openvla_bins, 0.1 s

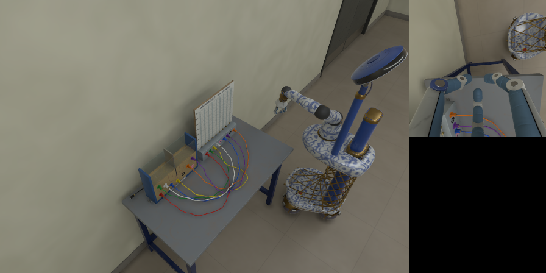R 580 -202 2315, -2 49 87, 17 86 -48, 27, tips 0 -21 146, 19 11 146, -18 11 147. Base. Camera 1768, -3 -69 -72

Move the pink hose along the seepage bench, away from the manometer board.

128 128 128 128 128 128 48 128 128 128 128 128 128 128 128 128 128 128 128
